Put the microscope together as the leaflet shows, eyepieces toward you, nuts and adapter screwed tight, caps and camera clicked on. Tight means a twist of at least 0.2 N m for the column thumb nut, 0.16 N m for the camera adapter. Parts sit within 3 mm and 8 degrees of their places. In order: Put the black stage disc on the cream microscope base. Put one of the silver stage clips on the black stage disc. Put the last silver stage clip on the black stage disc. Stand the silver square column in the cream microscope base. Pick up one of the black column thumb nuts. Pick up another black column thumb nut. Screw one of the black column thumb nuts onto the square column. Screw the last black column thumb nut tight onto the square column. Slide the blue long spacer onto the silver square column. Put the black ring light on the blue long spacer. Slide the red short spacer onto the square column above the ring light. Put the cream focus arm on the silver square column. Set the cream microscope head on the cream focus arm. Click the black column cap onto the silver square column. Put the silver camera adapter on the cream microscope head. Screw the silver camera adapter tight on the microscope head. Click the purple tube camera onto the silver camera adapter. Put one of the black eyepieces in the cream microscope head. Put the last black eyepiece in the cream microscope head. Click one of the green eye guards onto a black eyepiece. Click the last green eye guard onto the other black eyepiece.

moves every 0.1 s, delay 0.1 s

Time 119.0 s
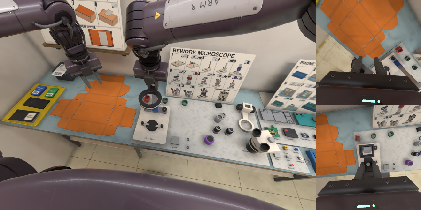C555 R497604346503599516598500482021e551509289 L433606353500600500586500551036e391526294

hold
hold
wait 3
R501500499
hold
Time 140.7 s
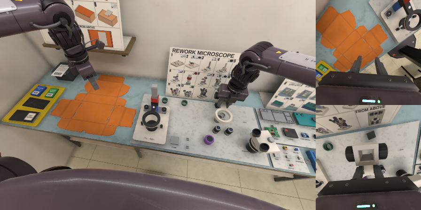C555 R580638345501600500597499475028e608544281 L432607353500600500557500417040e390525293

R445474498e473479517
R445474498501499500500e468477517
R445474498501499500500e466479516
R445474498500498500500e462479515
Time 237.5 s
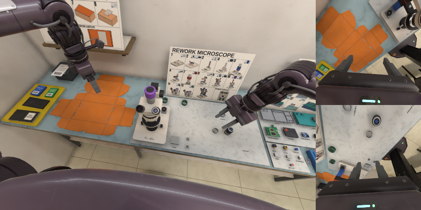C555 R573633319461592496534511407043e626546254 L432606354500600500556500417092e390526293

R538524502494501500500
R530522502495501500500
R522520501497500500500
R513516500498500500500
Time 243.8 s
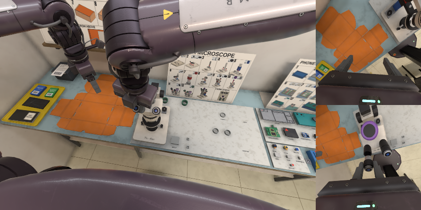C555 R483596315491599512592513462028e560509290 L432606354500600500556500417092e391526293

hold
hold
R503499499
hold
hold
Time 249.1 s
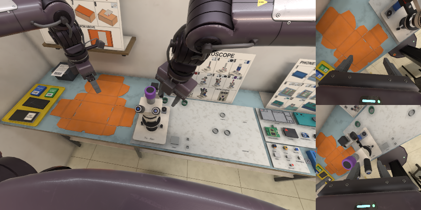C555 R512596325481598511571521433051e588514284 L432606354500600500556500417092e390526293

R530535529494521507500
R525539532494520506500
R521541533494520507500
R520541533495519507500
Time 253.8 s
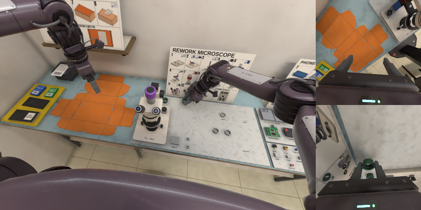C555 R542659368459591508484501401036e586564295 L432606353500600500556500417092e391526293

R489461482504491498500e516471495
R485457477506488497500
R482454473507486496500
R481452470507485495500
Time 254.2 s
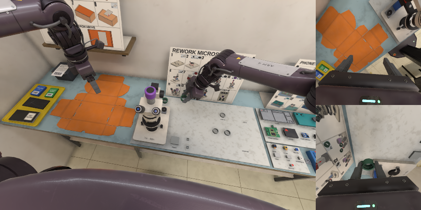C555 R537645362461592509496508400036e595552292 L432606353500600500556500417092e390526293

R481452470507484494500
R480452470507483494500e501469494
R480452470507484495500e499468493
R480452470507484495500
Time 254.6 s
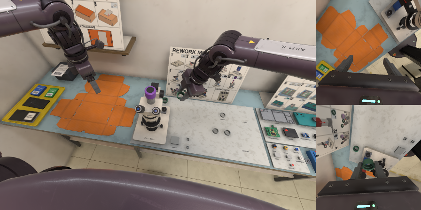C555 R527620348468594512524520405036e599538287 L432606353500600500556500417092e390526293

R480452470506483494500
R479454469506483494500
R477457466506483494500
R474464462506483494500e484472496
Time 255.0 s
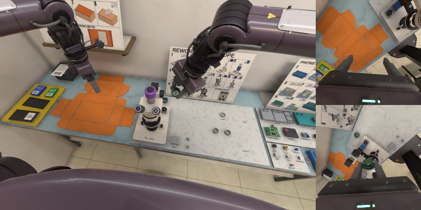C555 R517600335473595515549526417036e598525284 L432606353500600500556500417092e391526293

R472473459505483493500
R471484458505484494500
R473494460504486495500
R478500468503488496500
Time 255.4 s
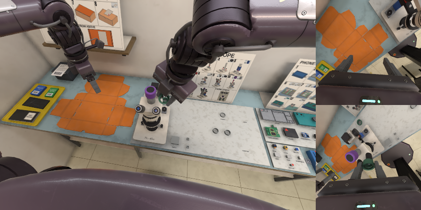C555 R504590318479596517571527435036e591514283 L432606354500600500556500417092e391526293

R485505479502491497500
R492508490501495498500
R497511499
R501509503
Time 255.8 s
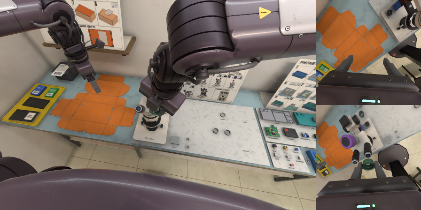C555 R498593310482597517579525444036e583512285 L432606354500600500556500417092e391526293

hold
R501500499
R500499498501500500500
hold
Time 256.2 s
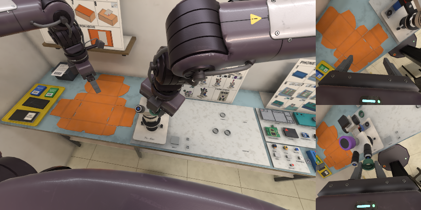C555 R498594311482597517579525444036e583513286 L432606354500600500556500417092e391526293

hold
hold
hold
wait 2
R502505502e500501501
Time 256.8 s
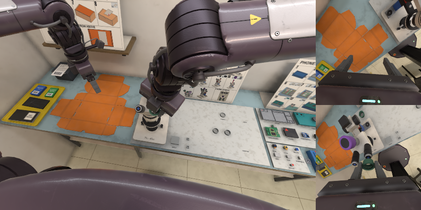C555 R498594311482597517579525444036e583513286 L432606354500600500556500417092e391526293

R504511506e501504502
R503510506e501505503
R502507503
R501505501
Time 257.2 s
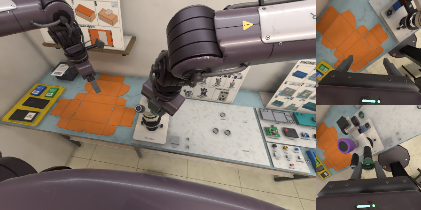C555 R499597313482597517579525444036e583514287 L432606354500600500556500417092e391526293

R501504501
R502504502
R502504502
R502503501
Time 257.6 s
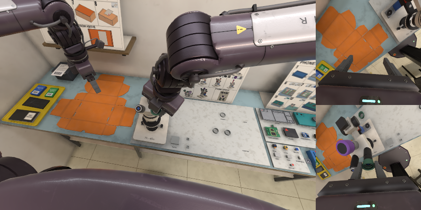C555 R499600315482597517579525444036e583515288 L432606354500600500556500417092e391526293

R501503502
R501504502
R501503501
R501501500
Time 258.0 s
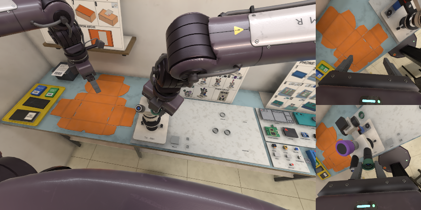C555 R499600316482597518579525444036e582515289 L432606354500600500556500417092e391526294

R501499499
hold
hold
hold
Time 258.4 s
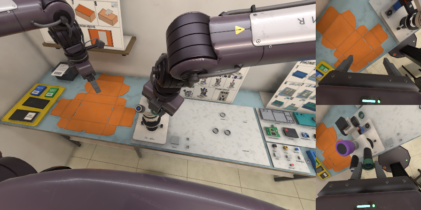C555 R499600315482597517579525444036e582515288 L432606354500600500556500417092e391526293

R501500499500500501515
hold
hold
hold
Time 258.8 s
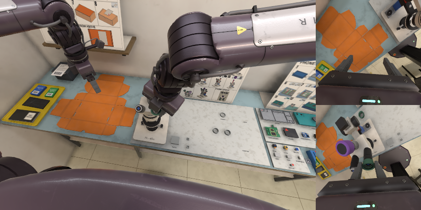C555 R499600315481597517579525444036e583515288 L432606354500600500556500417092e391526293

hold
hold
R502494497
R504486496
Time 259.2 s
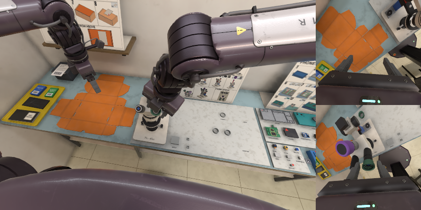C555 R499600315481597517579525444051e583515288 L432606354500600500556500417092e391526293

R509481504500503501500
R516479519499508502500
R523483534497512504500
R527491546497515506500e514506496
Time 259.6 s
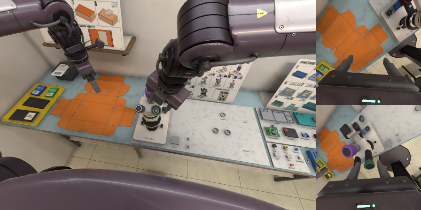C555 R503593319481596518575526439051e587514285 L432606354500600500556500417092e391526294

R528497552496517506500
R528499554496518506500
R528501553496518506500
R528504552496518506500
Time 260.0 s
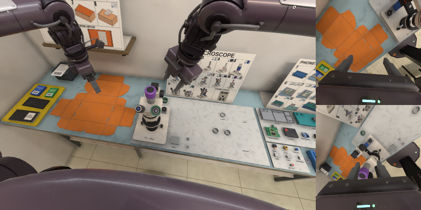C555 R515591341476596517554528421051e592517284 L432606354500600500556500417092e391526293

R526515547495520506500
R522530540495522507500e494523514
R515543529495522508500e498529513
R508553515494521507500e500535512
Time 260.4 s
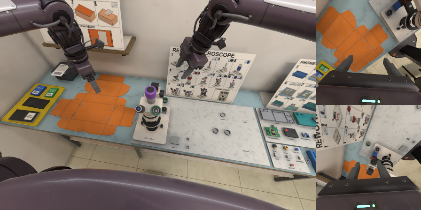C555 R526596360472595517529525408051e590525289 L432606353500600500556500417092e391526293

R503559505494519506500e502540510
R499561500495518506500e501540508
R494559500495518507500e497538507
R489558502494518507500
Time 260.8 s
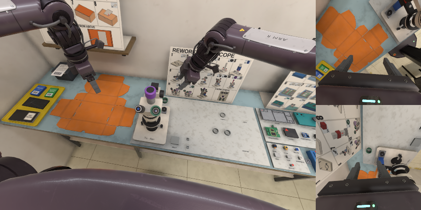C555 R529624367468593518493516402051e591542293 L432606353500600500556500417092e390526293

R482551506494517506500
R473539511495516505500
R471528512496513505500
R475523510497509504500
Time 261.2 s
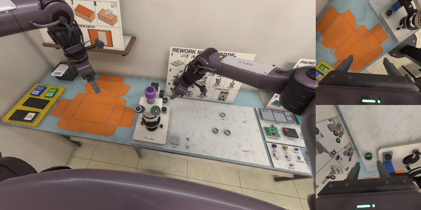C555 R521646371464591518467505406051e583557297 L432606353500600500556500417092e390526293

R484519507498506502500
R492514503
R497509500500501501500
hold
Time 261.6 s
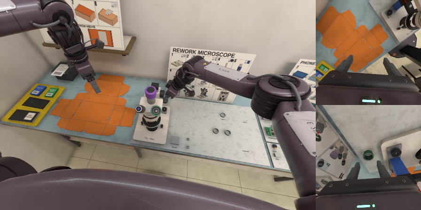C555 R513655375462591518457500410051e573565299 L432606353500600500556500417092e391526293

R501500498
hold
hold
R501504499
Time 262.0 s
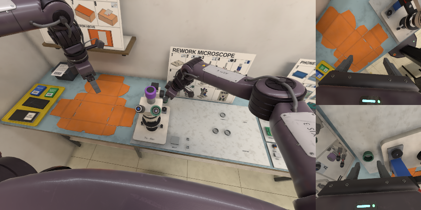C555 R513657375461590518457500410051e573566299 L432606353500600500556500417092e391526293

R501509499
R501514498
R501516498
R500513498
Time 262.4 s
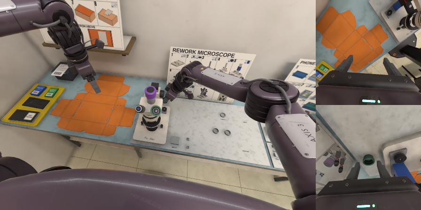C555 R513662375461590518457500410051e571568299 L432606353500600500556500417092e391526293

R501509498
R501504498
hold
hold
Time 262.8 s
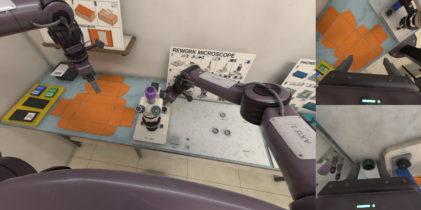C555 R513665375461590518457500410051e569571299 L432606353500600500556500417092e391526293

R500499498500500500475
hold
hold
hold
hold
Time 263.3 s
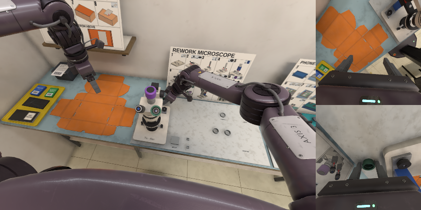C555 R513666375462590518457500410036e569571299 L432606353500600500556500417092e391526293

hold
R501497499
R501492499
R501485498
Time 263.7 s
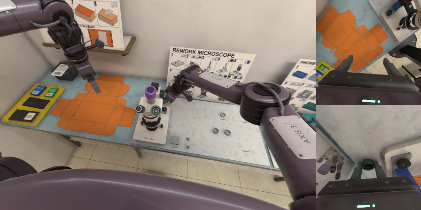C555 R513665375462591518457500410036e569571299 L432606353500600500556500417092e391526293

R502478494501500500500
R504472488502499499500e522482498
R505465480503498499500e531478495
R506461473504497499500e536478491
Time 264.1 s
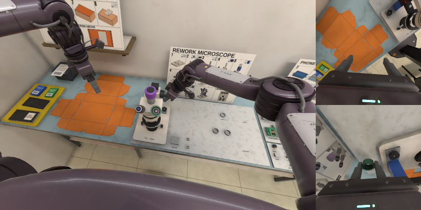C555 R513654371462590520458503409036e576565298 L432606353500600500556500417092e391526293

R506457468506496500500e538479488
R507455464506496499500e538477482
R508454462506496499500
R508455461506496499500
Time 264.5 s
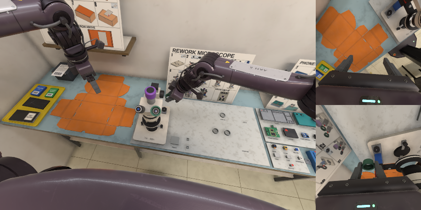C555 R516636357462589527463512408036e594555292 L432607353500600500556500417092e390527293

R507455462506496498500
R507454462507496498500
R508455461507496498500e521479478
R507455461506496498500e516476479
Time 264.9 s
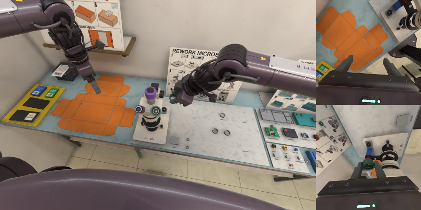C555 R519615341463586534469523408036e607547282 L432607353500600500556500417092e391526293

R502455461506496498500
R494457461507496497500
R478465464508495497500
R463474469508495497500
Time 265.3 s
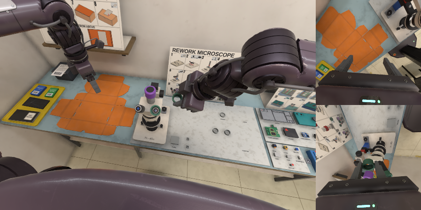C555 R517596324464583542475535410036e613536274 L432606354500600500556500417092e390526293

R451484476508496497500e455472531
R447493483507496497500e443473533
R449497486506497497500
R456499488505497498500
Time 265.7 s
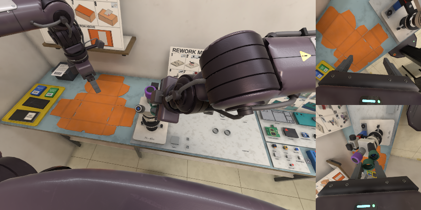C555 R496590315465580549483546413036e595524286 L432606354500600500556500417092e391526293

R469503492504498499500
R481506497503499500500
R492509502502499500500
R499510505
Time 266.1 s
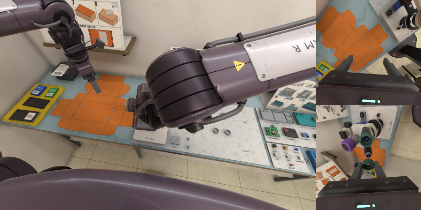C555 R483592313466578552486551415036e577520293 L432606354500600500556500417092e391526294

R501506503
hold
hold
hold
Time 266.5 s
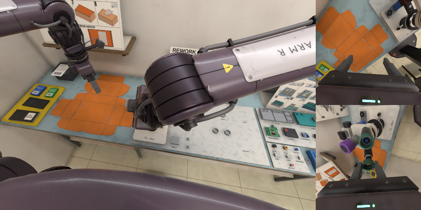C555 R483595315466578552486551415036e576522294 L432606354500600500556500417092e391526293

hold
hold
hold
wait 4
R502505501
